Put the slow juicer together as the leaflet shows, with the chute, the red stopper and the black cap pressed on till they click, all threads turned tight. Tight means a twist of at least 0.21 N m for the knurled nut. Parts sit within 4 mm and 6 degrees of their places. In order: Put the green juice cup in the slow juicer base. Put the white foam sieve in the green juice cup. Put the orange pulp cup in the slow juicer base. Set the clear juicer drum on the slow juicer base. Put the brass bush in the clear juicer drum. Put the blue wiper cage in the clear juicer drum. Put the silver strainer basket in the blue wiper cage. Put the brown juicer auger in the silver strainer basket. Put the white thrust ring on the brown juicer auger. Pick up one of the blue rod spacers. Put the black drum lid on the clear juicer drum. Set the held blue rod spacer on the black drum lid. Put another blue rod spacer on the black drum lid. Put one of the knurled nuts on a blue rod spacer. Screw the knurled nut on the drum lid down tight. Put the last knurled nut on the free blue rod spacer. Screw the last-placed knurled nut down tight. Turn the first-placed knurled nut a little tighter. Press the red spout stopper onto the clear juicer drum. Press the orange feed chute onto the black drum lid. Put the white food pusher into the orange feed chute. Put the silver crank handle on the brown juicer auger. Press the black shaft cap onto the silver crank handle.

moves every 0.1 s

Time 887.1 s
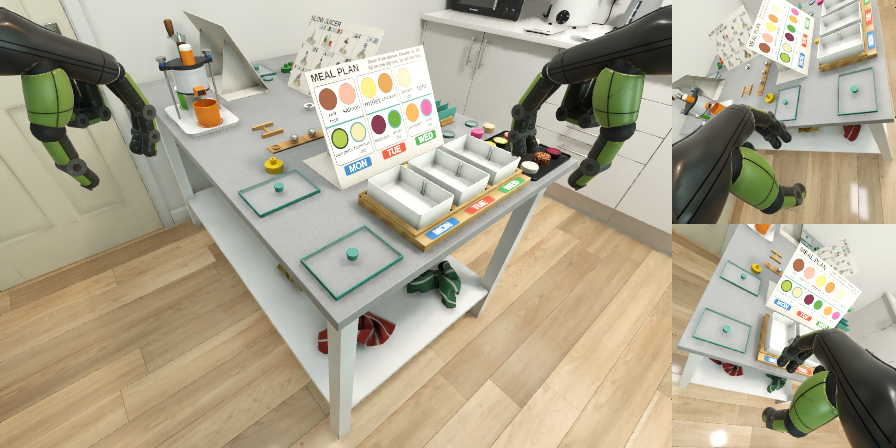C541 R556543325501600500465501594051t515514624i524579625m507580625r490540566l478539560e622532274 L446543324499600500466499406051t515487624i524421625m506420625r490460566l479461559e379531269 E500541

B504442581
B504443579
B504445576
B504448572
B503451568
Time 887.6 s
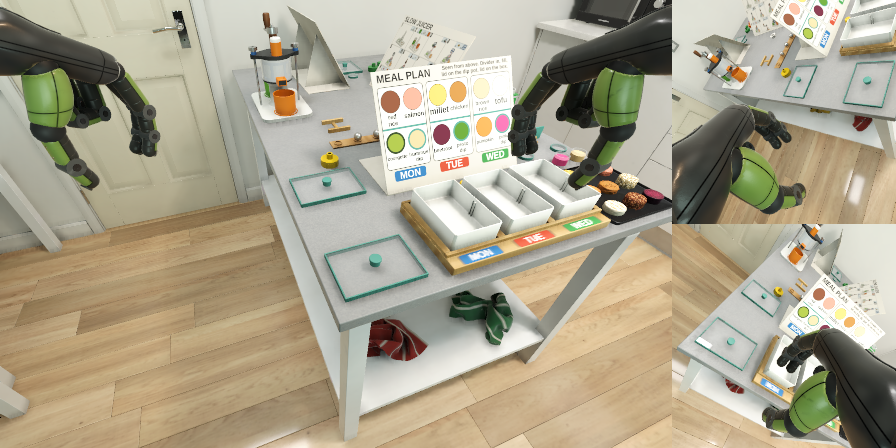C541 R556543325501600500465501594051t515514624i524579625m507580625r490540566l478539560e622532274 L446543324499600500466499406051t515487624i524421625m506420625r490460566l479461559e379531269 E500541

B503454563
B502457559
B502460554
B502465549
B501469543
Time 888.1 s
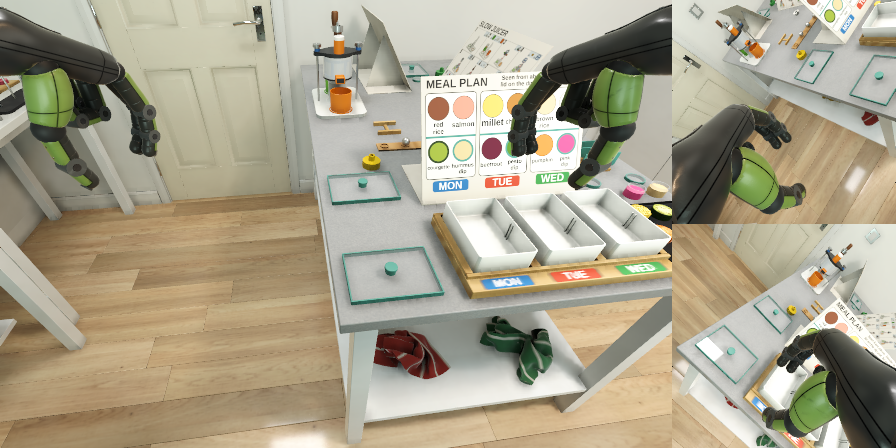C541 R556543325501600500465501594051t515514624i524579625m507580625r490540566l478539560e622532273 L446543324498600499466499406051t515487624i524421625m506420625r490460566l479461559e379531269 E500541

B501473536
B501478530
B500483524
B500488517
B500493510
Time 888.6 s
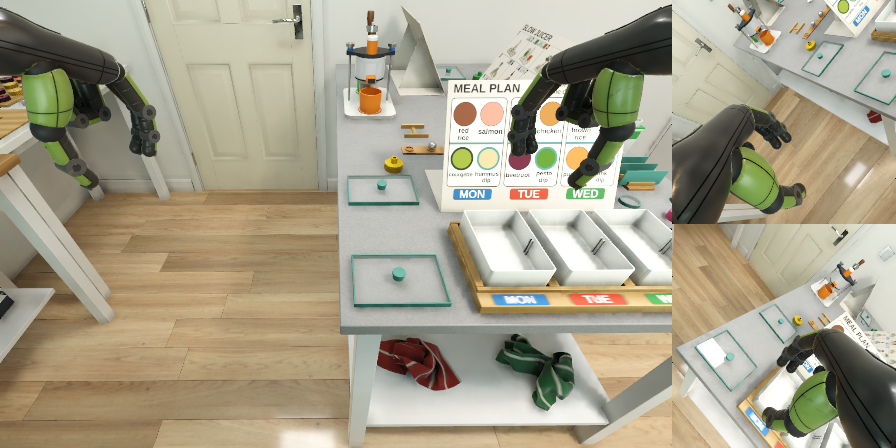C541 R555543325501600499465501594051t515514624i524579625m507580625r490540566l478539560e622532273 L446543324498600499466499406051t515487624i524421625m506420625r490460566l479461559e378531268 E500541

hold
hold
hold
hold
hold
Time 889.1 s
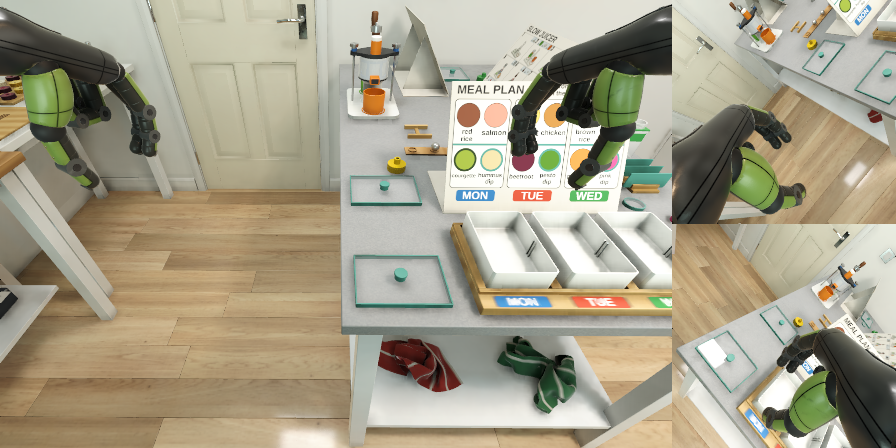C541 R556543325501600500465501594051t515514624i524579625m507580625r490540566l478539560e623532273 L446543324499600499466499406051t515487624i524421625m506420625r490460566l479461559e379531268 E500541

hold
B500499500
B500495500
B500491500
B500486500
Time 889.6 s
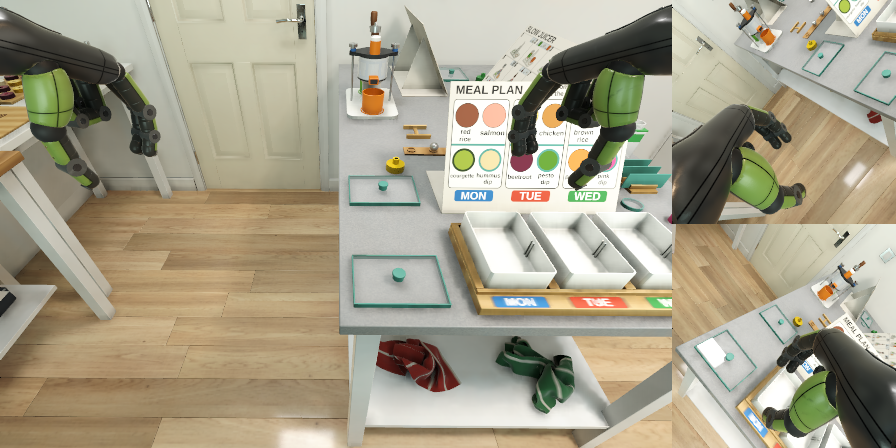C541 R556543325501600500465501594051t515514624i524579625m507580625r490540566l478539560e623532273 L446543324499600499466499406051t515487624i524421625m506420625r490460566l479461559e380531269 E500541

B500481500
B500476500
B500472499
B501468499
B501464500
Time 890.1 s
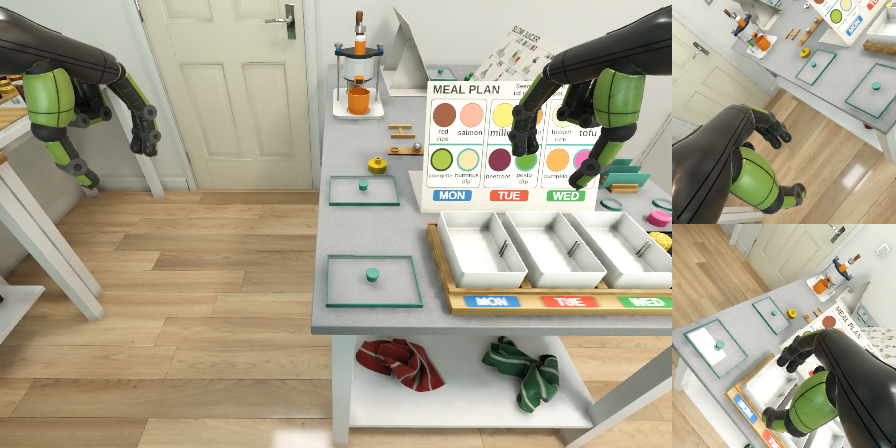C541 R556543325501600500465501594051t515514624i524579625m507580625r490540566l478539560e623533273 L446543324499600499466499406051t515487624i524421625m506420625r490460566l479461559e380531269 E500541

B500460500
B500456500
B500452499
B500449499
B500446499
